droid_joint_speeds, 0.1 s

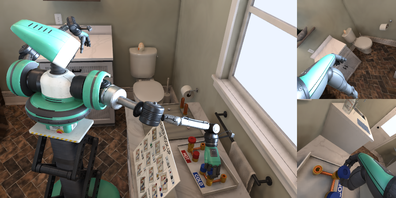R joints 91 115 -116 57 70 -80 113, -52 -820 914, -1 1 -100, -96 -27 1, 37, tips 16 20 124, 23 72 125, 6 71 125, -10 43 56, -22 42 51. L joints 93 32 -56 105 62 -108 59, 490 84 1237, 0 0 -100, -100 0 0, 96, tips 15 12 123, 21 -106 124, 4 -106 125, -13 -107 122, -28 -104 102. Torso joints 313. Base. Camera -918 -646 1884, 81 16 -56, 22 -97 4

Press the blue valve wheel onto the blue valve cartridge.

[0.09, -0.07, -0.20, -0.11, 0.07, 0.10, 0.01, 0.77, 0.000, 0.000, 0.000, 0.000, 0.000, 0.000, 0.000, 0.000, 0.000, 0.000, 0.000, 0.000, 0.000, 0.000, 0.000, 0.01, -0.02, -0.01, 0.00, 0.00, -0.01, 0.02, 0.00, 0.000, 0.000, 0.000, 0.000, 0.000, 0.000, 0.000, 0.000, 0.000, 0.000, 0.000, 0.000, 0.000, 0.000, 0.000, 0.001, 0.000, 0.000, 0.00]
